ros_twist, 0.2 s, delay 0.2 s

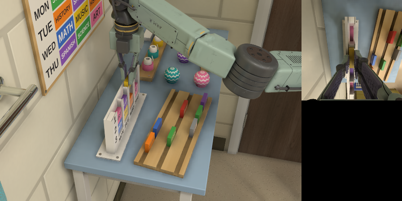R 786 183 153, 0 0 -100, -99 -16 0, 11. Base. Camera 393 966 757, 30 -72 -62, -92 -39 1

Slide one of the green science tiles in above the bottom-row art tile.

twist: {linear: {x: 0.000, y: 0.000, z: 0.000}, angular: {x: 0.00, y: 0.00, z: 0.00}}
gripper: {position: 0.029}
cmd_vel: {linear: {x: 0.000, y: 0.000}, angular: {z: 0.00}}
